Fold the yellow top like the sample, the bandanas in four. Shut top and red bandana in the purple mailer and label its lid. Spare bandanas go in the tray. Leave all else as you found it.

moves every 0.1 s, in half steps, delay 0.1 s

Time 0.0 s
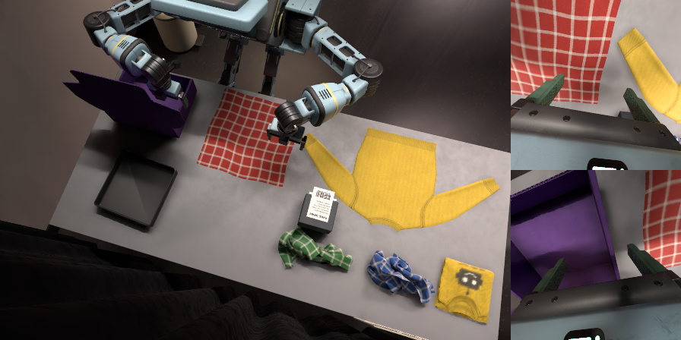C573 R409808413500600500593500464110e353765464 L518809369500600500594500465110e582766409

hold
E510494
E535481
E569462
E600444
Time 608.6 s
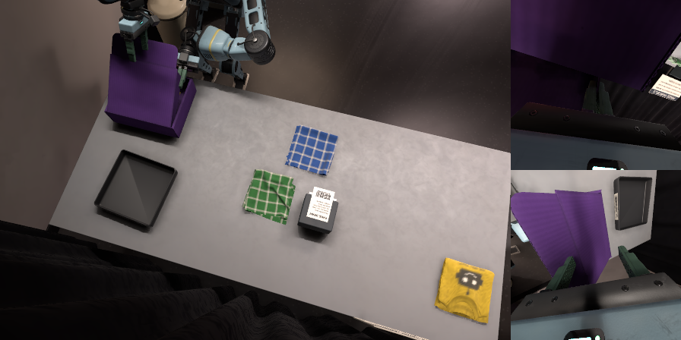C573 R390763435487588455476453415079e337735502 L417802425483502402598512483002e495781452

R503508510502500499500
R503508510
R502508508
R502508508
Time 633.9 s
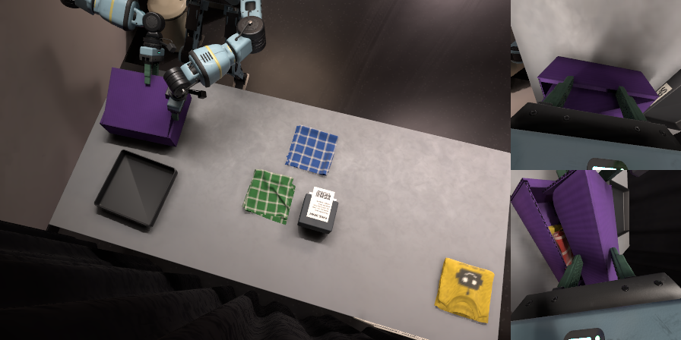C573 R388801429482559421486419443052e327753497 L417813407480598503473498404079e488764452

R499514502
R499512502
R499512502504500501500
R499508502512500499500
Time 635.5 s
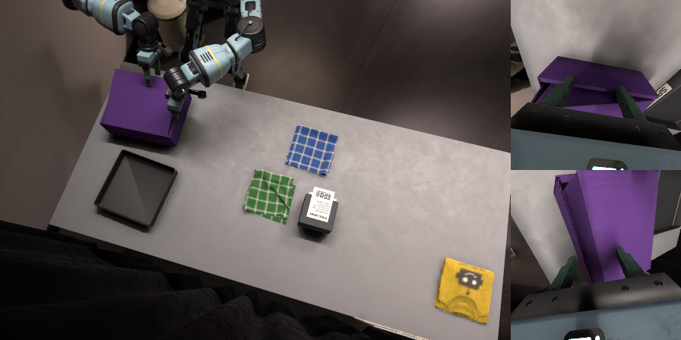C573 R389805436489590457479456413075e328754496 L417813407480598503473498404079e488764452

R503514510520500496500
R502512508518500497500
R500512508513500496500
R500514506513500496503
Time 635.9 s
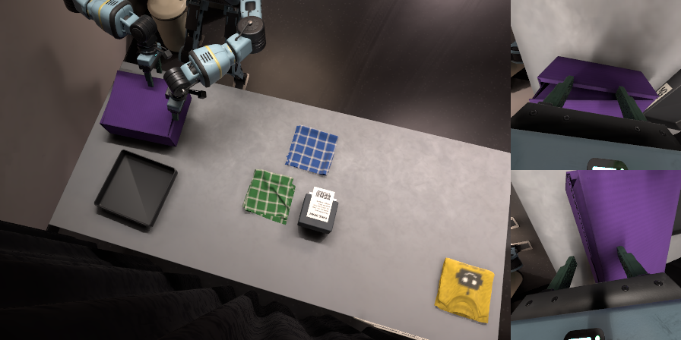C573 R390807438492595469478468408075e329756495 L417813407480598503473498404079e488764452

R502514506513500496500
R501512504512500497500
R501512502508500500500
R500510500506500500500
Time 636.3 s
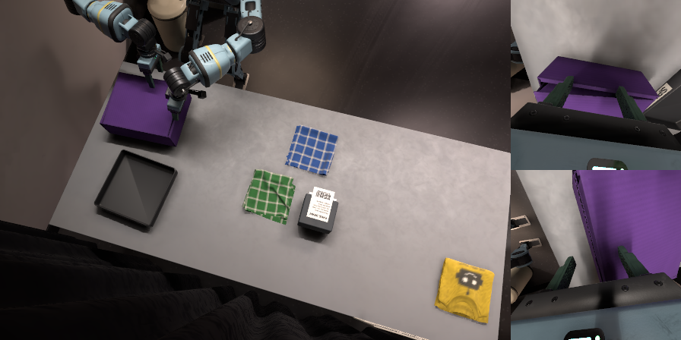C573 R390810439495597477477477406078e329759495 L417813407480598503473498404079e488764452

R500506500504500499500
hold
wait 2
R500504500
R500506500
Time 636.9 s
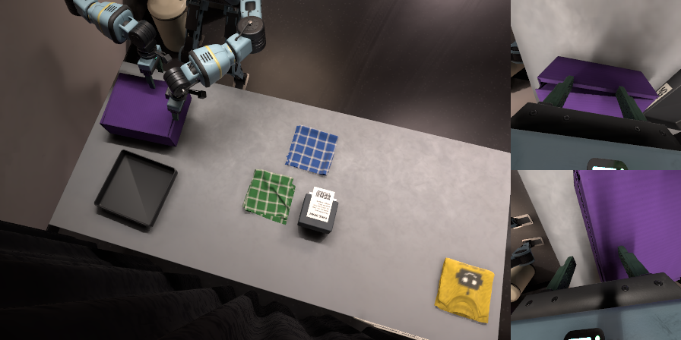C573 R390811439495598479477478405078e330759494 L417813407480598503473498404079e488764452

R500508500
R501508502502500499500
R501510502
R500510500
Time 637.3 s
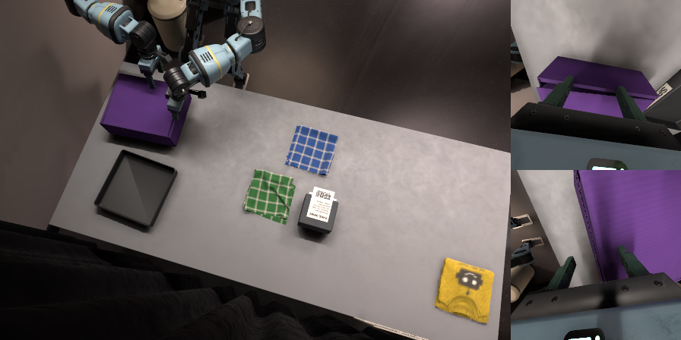C573 R391812440495598479477478405078e329760494 L417813407480598503473498404079e488764452

R500510500502500499500
R500510500
R500512500
R500512500
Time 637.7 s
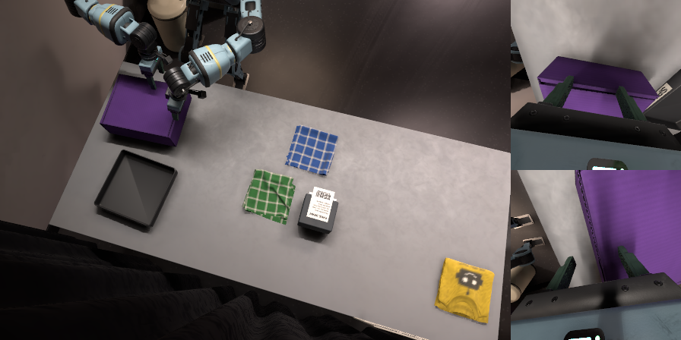C573 R391813440495598480477479405078e329761494 L417813407480598503473498404079e488764452

R500510500
R500510500
R500510500
R499508498
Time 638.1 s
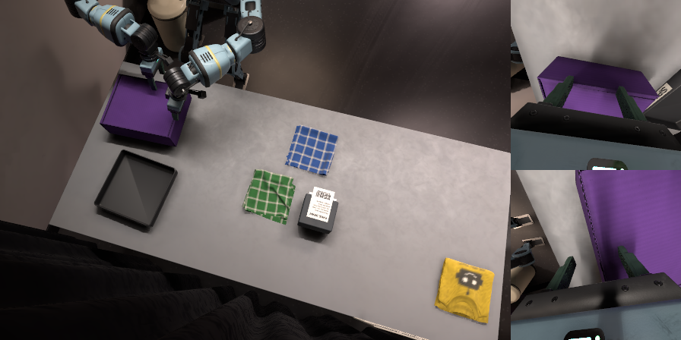C573 R391815440495598480477479405078e329762494 L417813407480598503473498404079e488764452

R499506498
hold
hold
R501504502 L501514504498502499500
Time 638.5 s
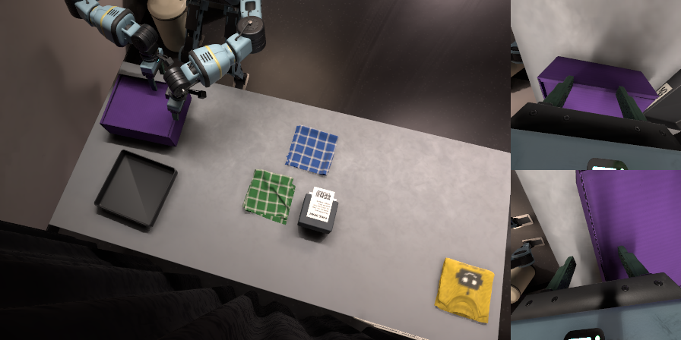C573 R391816440495598480477479405078e329762494 L417813407480598503473498404079e488764452

R502504506 L502514508
R506504513e499492502 L506514513
R509504518502502499500 L508514514499502498500
R512504519 L511514516
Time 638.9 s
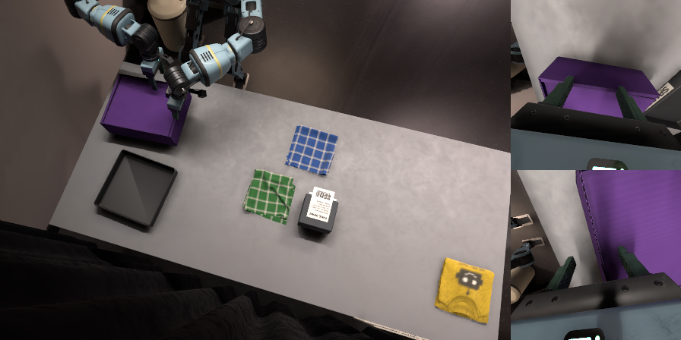C573 R391816441495598479477479405078e329761494 L417813408480598503472497404079e489763452

R510504520502502499500 L511514516498504499500
R510504520502502499500 L511514518
R510504520 L511514518
R510504520502502499500 L511514516499502498500
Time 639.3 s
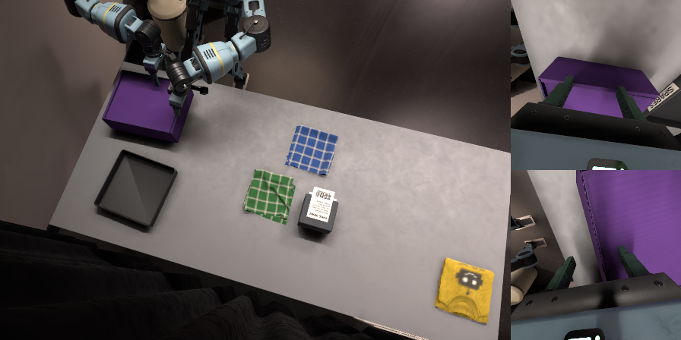C573 R393816445495598479475479406078e329761494 L419813412480598503470497405079e493763453

R510504520502504499500 L508514514499504498500
R509504516 L508514512
R505504511 L507514509
R504504505 L506514505
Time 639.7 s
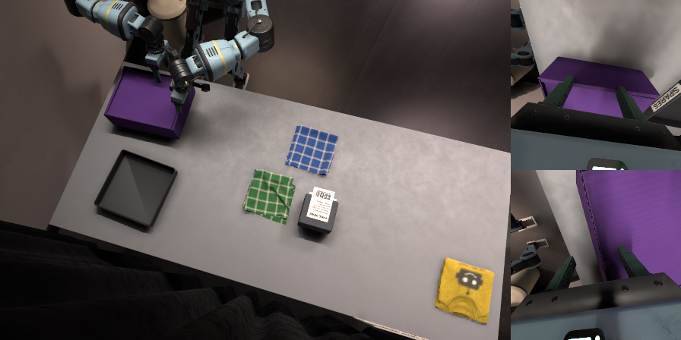C573 R395816449494598479474478406078e329760494 L420813415480598504469497405079e496763453

hold
hold
R502492501e498502501 L506502500e502492501
R501478504504500499497e502488501 L508492500498502499496e503484503
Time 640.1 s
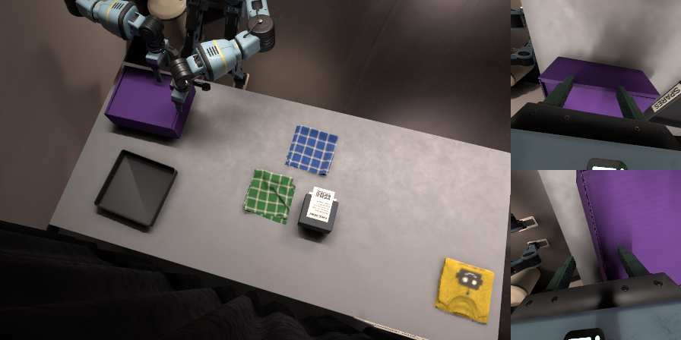C573 R395816450494598479473478406078e329760494 L420813416480598504469498405079e496763453

R498464501 L515476496492500500500e519482507
R496456501500500500494 L525460493488498501492
R488452503 L544456487480498502492
R481452506500500500496 L561460482474496503493
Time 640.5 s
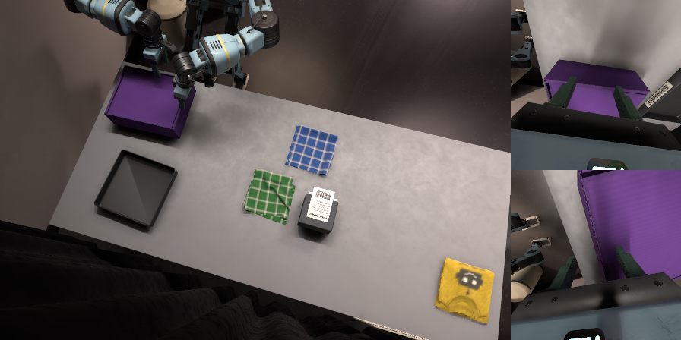C573 R395808450495598480474479406071e329756495 L425807415480598497469491405067e500760455

R474460505 L566470477470496504500
R474468505500500500496 L563482473468496505496e573496529
R472476504 L560492470468496505500e569502530
R470478503501500502496 L560492468468494505496e565506531
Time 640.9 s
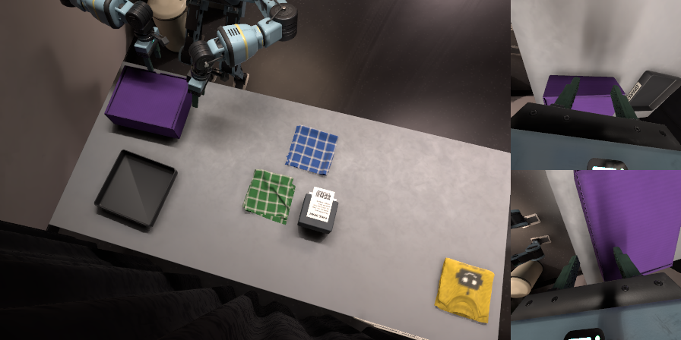C573 R390800452495598480474480406063e325753498 L439802410477594475473469409058e515758460

R469480501 L558494464466494504500e561510532
R466482499500500500496 L557496461466494504496
R465484500 L557498459466496506500
R465486500500500500496 L559498458466496506496
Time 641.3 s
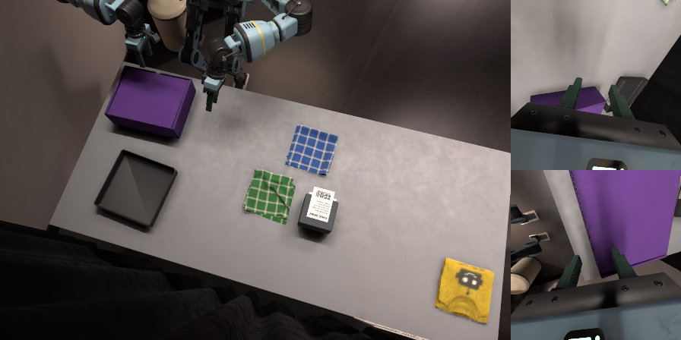C573 R382796452495598480474480406055e321751501 L451800402476584451477446419050e529760467

R465488500 L561498459466494506500
R461488501500500500496 L561498459466494506496
R457488502 L561500459466496504500
R457490504500500500497 L563504459466496504500e540522536
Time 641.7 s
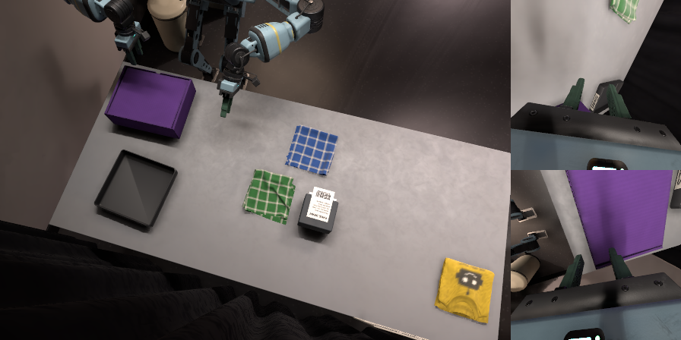C573 R374793452495598480474480406047e315751505 L464800393475568431483427434042e539766474

R456492505 L566506460466494506500
R454492505500500500497 L564506461469494507495
R456494505 L558508464472496504500
R462494505 L549506469476496503500
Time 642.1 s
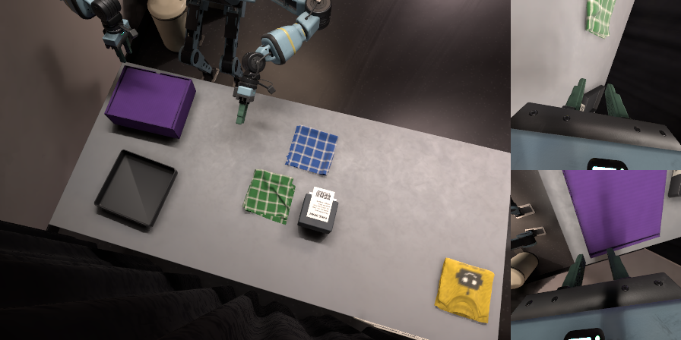C573 R365791453495598480474480406041e309752510 L478801385476548416487412453037e547772482

R472496504 L538506479482496503500
R480498502 L527506486488498501500
R488500501 L514504492492500502500
hold
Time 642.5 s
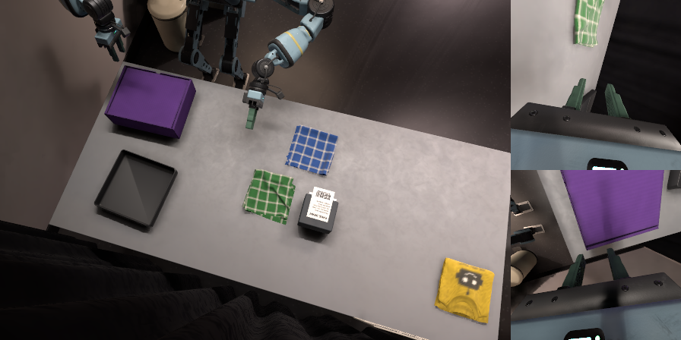C573 R359790454495598480474480406041e305752514 L485802381477538410489407464037e550775485

L500500500500500500500
hold
hold
hold
B500502500
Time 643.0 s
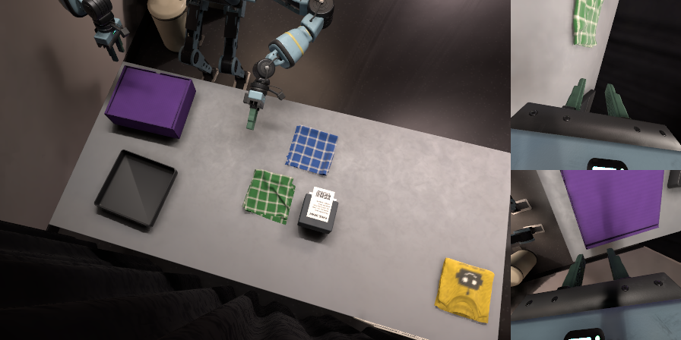C573 R359790454495598480474480406041e304753514 L486802381476537410490407465037e551776486

B501505500
B502509500
B502513500
B503517500
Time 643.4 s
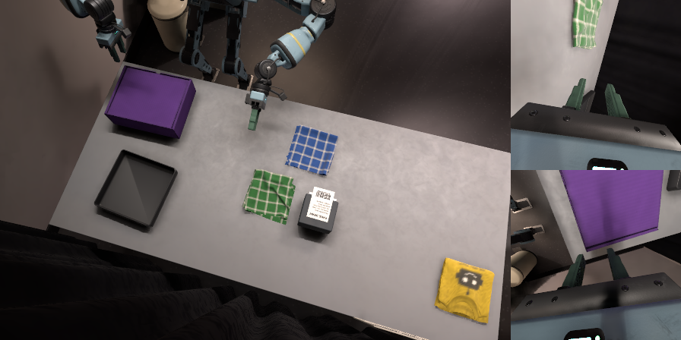C573 R361790453495598480474480406041e306753513 L488802379476537410489407465037e552776485

R502500499 B504521501
B504524501
B504527500
B505529500
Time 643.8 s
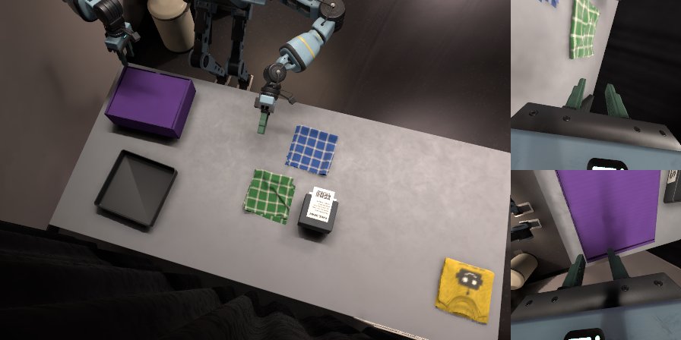C573 R370791448495598480474480406041e314753509 L497802375477537410490407464037e560776481

B506531501
B506534501
B506536500
B506537500
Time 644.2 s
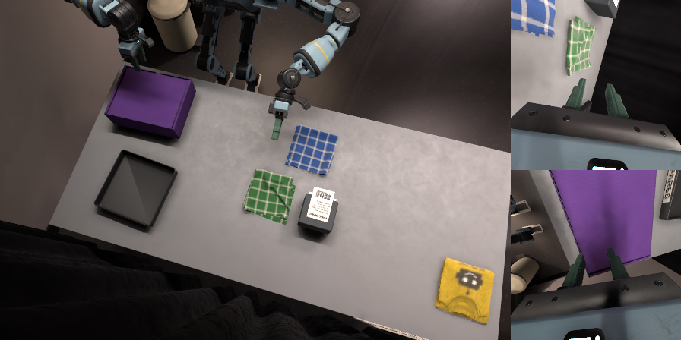C573 R383791442495598480474480406041e327753503 L510802369477537410490407464037e573776475

B506538501
B507538501
B507539501
B507539500
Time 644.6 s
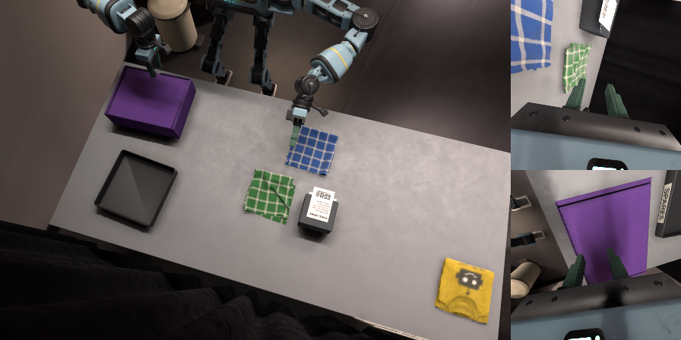C573 R398790435495598480474480406041e342753495 L525802362477537410490407464037e588776469

B506538500
B506537501
B506536501
B506534501
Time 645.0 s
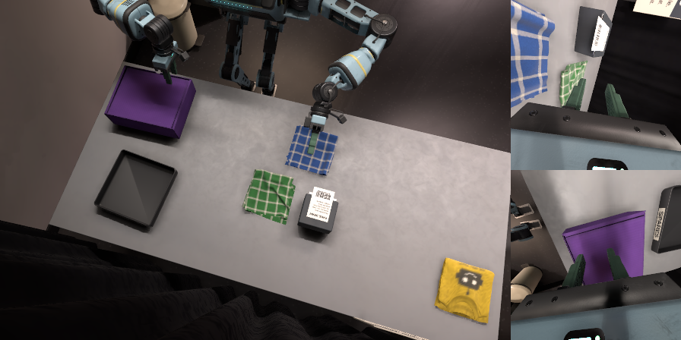C573 R414790427495598480474480406041e357753488 L541802355477537410490407464037e603776462

B506532500
B505529500
B504527500
B504524501
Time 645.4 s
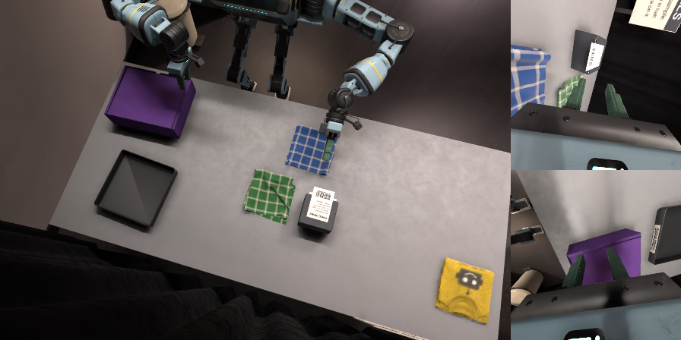C573 R426791421495598480474480406041e370753482 L553802349477537410490407464037e616776455

B504521501
B503517500
B502514500
B502510500
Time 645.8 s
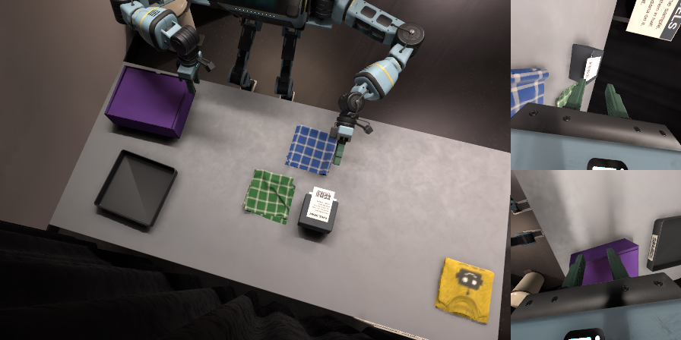C573 R434791417495598480474480405041e379753478 L562803345477537410490407464037e625776452

B501506500
hold
hold
hold
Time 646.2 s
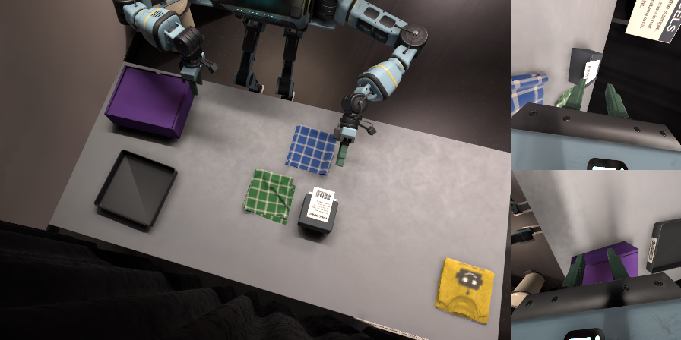C573 R436790417495598480474480405041e381753476 L564802345477537410490407464037e628776450

hold
hold
hold
hold
L495508497498500501500
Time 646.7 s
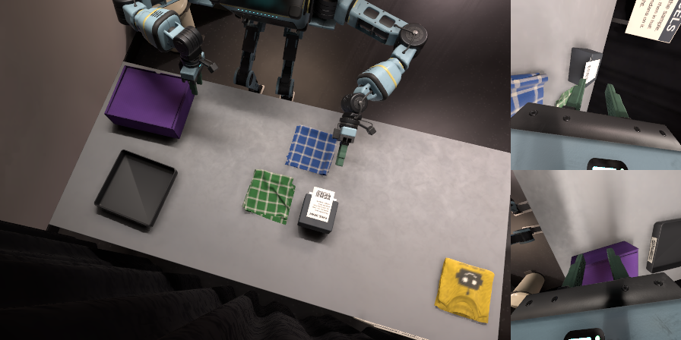C573 R436790417495598480474480406041e381753476 L563802345477537410490407464037e628776451

L490518493494500502497
L482526486490502503500
L476532482488502503500
L476534480487502506500
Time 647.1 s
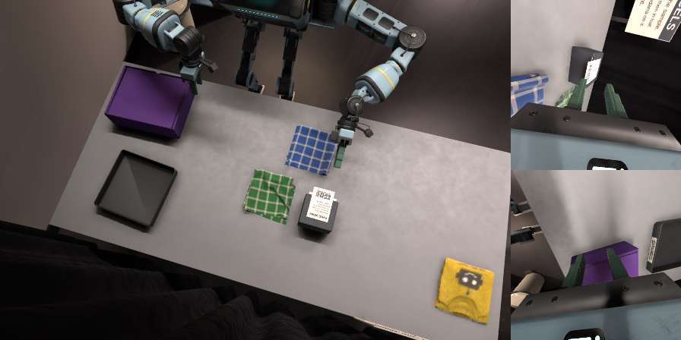C573 R436790417495598480474480406041e381753476 L561806343476533409491406468034e626777449

L475534478487502506497
L475532476487502504500
L477530475487500504500
L482524480488500503500
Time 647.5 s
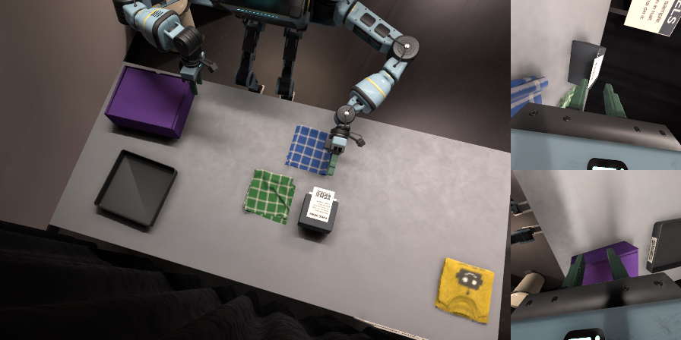C573 R436790417495598480474480406041e381753476 L556813338474524406493403477031e622783444

L487516485492500502500
L493508491
hold
hold
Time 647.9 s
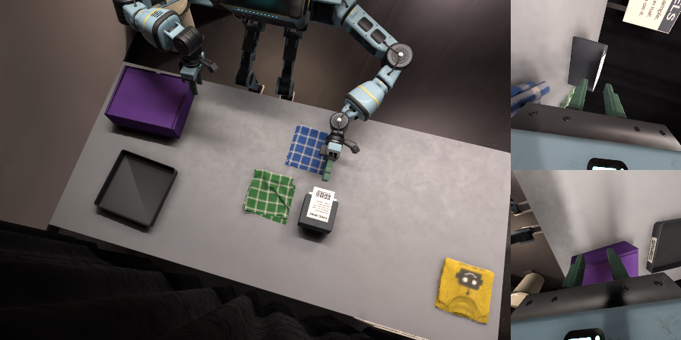C573 R436790417495598480474480406041e381753476 L553817335473518405495402483031e619788441

L500500494500502500497
L500502485
L498504478
L497506474502500501495
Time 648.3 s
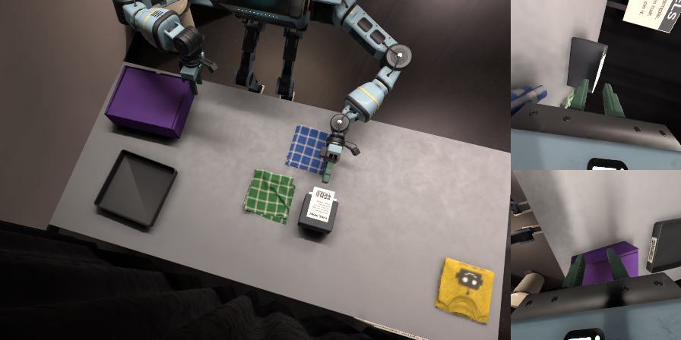C573 R436790417495598480474480406041e381753476 L553817333473518405495402483028e618788440

L496506472
L496504470502500499495
L494504471e478496479
L492502471
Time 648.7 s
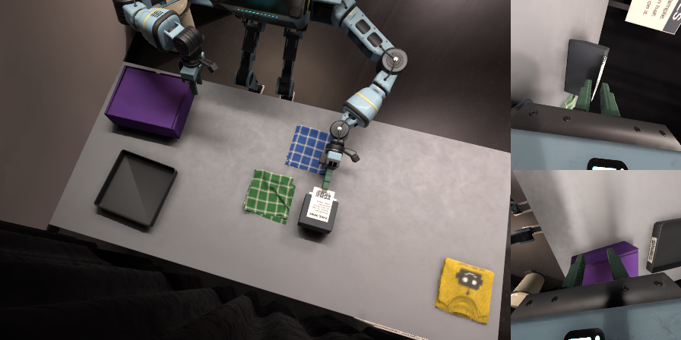C573 R436790417495598480474480406041e381753476 L552818326472519406495402482018e614789437

L494502477
L496502485
L500502492
L499500498500500500497
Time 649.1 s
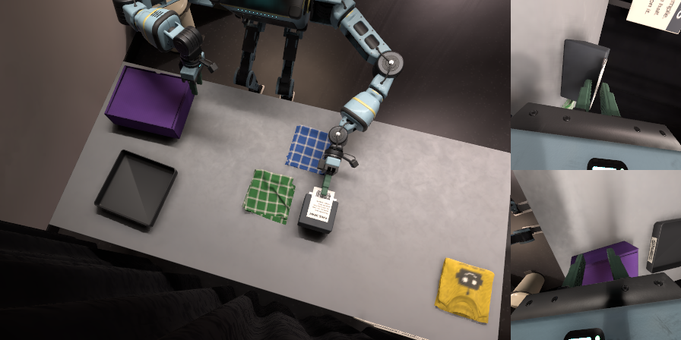C573 R436790417495598480474480406041e381753476 L551819322473519406495402482018e610789433

L500500500500500500497
hold
L500500500
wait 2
L500502500500500500485
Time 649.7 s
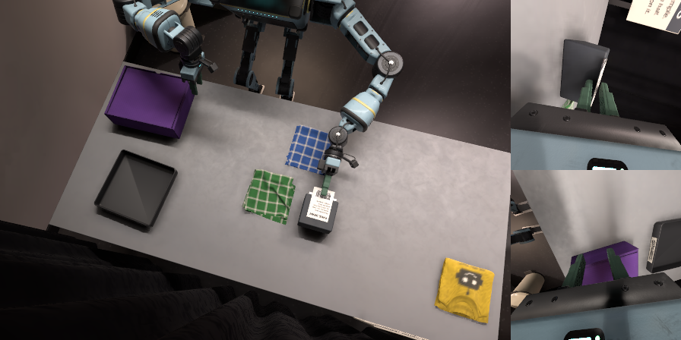C573 R436790417495598480474480406041e381753476 L551819322473519406495402482015e610789433

hold
hold
hold
hold
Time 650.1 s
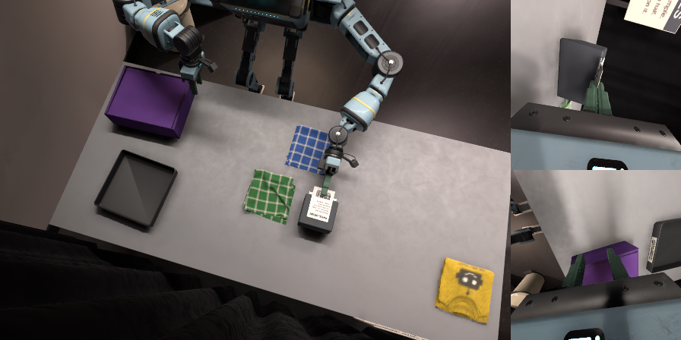C573 R436790417495598480474480406041e381753476 L551817322473518405495402483000e610789433

L499508502
L499504504505500496500
L500500506
L500496508
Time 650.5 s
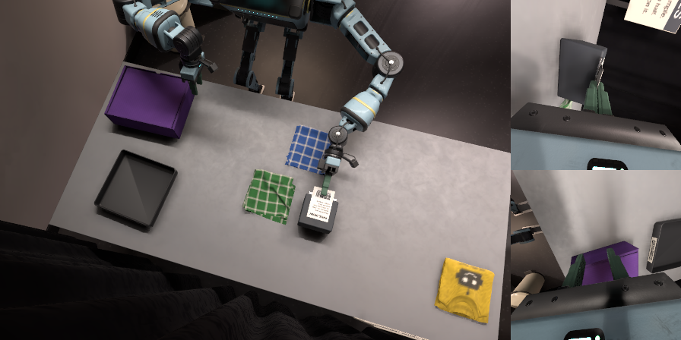C573 R436791417495598480474480405041e381753476 L551817322473518406494402482000e610789433

L503492510
L502488506
L501490504
L502490506
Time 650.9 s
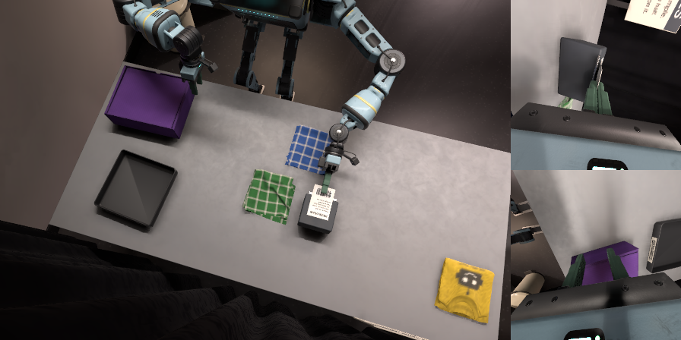C573 R436790417495598480474480406041e381753476 L551816323473520406494402481000e611787434

L502490506
L502490506
L502490506
L502490506
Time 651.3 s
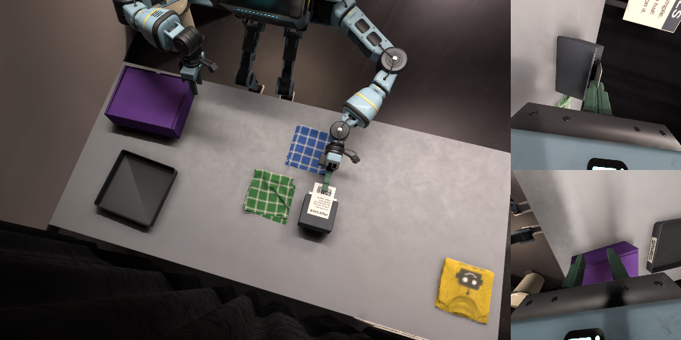C573 R436790417495598480474480406041e381753476 L551814325473520406494402481000e613786435

L502490506
L504492505
L504492507
L502490508
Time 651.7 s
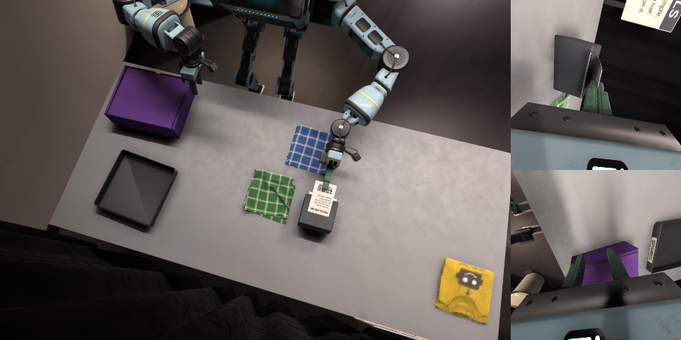C573 R436790417495598480474480406041e381753476 L552812326473520406494402481000e614784436

L500490506
L502490506
L502492506
L502492508
